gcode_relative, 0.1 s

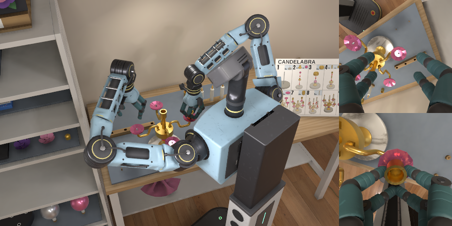R 315 -52 215, 0 2 -100, -6 -100 -2, 22, tips 18 -19 130, 19 20 130, -19 5 126, -19 -5 126. L 383 221 359, 6 -9 -99, 81 58 -1, 65, tips 18 40 131, 19 -41 131, -19 -40 131, -19 40 131. Base. Camera -499 751 1285, 57 -47 -68, -65 -76 -3

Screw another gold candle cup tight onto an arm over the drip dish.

T1 G91 G1 X0.0 Y0.0 Z0.0 A0.0 B0.0 C0.9 S19.4
T1 M100 (thumb) 0.0 -7.6 2.1
T1 M100 (index) -0.5 12.1 4.5
T1 M100 (middle) 0.0 7.6 3.6
T1 M100 (ring) 0.0 -7.6 3.6
T2 G91 G1 X0.0 Y0.0 Z0.0 A0.0 B0.0 C0.0 S65.5
